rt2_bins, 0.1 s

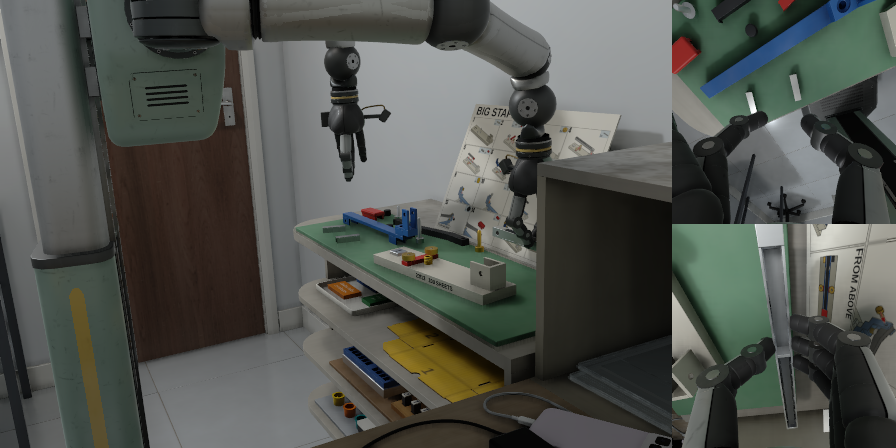R 653 -105 858, 5 1 -100, 99 16 5, 12, tips 0 -17 144, 23 13 146, 0 13 146, -23 14 146. L 425 274 942, 0 -1 -100, -38 -93 0, 32, tips 0 26 144, 23 -103 129, 0 -24 146, -23 -102 129. Base. Camera 30 -1125 1203, 24 94 -25, 96 -26 -6

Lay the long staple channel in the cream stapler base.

0 121 128 141 127 128 144 255 128 128 128 128 128 128 128 128 128 128 128 128 128 128 128 128 128 128 190 128 128 128 128 128 128 128 128 128 128 128 128 128 128 128
